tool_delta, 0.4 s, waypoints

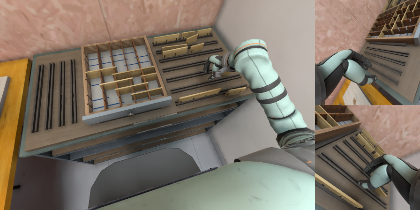R 227 450 372, 0 100 -3, -23 3 97, 25, tips 13 21 105, 18 58 105, 4 59 105. L -470 360 159, 1 100 0, -16 0 -99, 25, tips 13 -20 104, 18 -58 105, 3 -58 105. Base. Camera 588, 3 89 45, 100 -3 0

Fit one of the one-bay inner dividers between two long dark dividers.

R373452518499500502501t500500500i500500500m500500500 L500500500500500500501t500500500i500500500m500500500 B500500500
